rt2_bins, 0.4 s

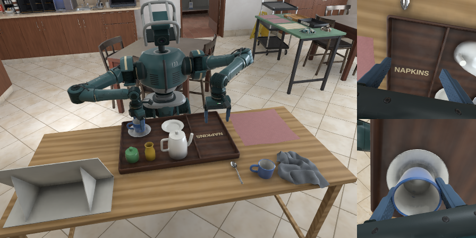R 264 -183 63, -4 0 -100, 90 43 -3, 72. L 501 207 200, -1 0 -100, -8 -100 0, 93. Base. Camera 1436 -107 863, -82 11 -56, 16 99 -4

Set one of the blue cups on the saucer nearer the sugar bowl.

0 128 128 123 128 128 128 101 128 128 128 128 128 128 39 128 128 128
